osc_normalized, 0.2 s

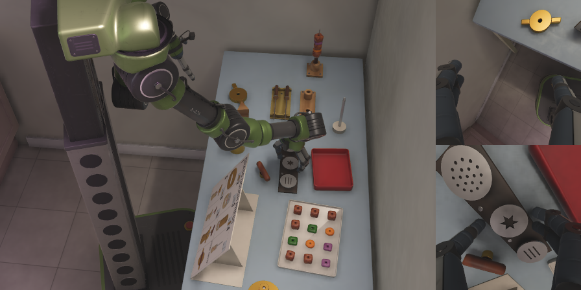R 520 -16 787, 1 -1 -100, 67 -74 1, 68, tips 0 -43 146, 12 42 147, -12 42 146. L 229 384 965, 38 30 -88, 8 -95 -29, 126, tips 0 75 145, 12 -74 147, -12 -74 147. Base. Camera 89 -1247 2409, 9 64 -76, 98 -18 -3

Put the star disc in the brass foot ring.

[0.000, 0.001, -0.004, 0.000, 0.000, 0.000, 0.01, 0.000, 0.031, 0.000, 0.000, -0.027, 0.000, 0.000, -0.027, 0.000, 0.000, 0.000, 0.000, 0.000, 0.000, 0.000, -1.00, 0.000, 0.000, 0.000, 0.000, 0.000, 0.000, 0.000, 0.000, 0.000, 0.000, 0.000, 0.000]
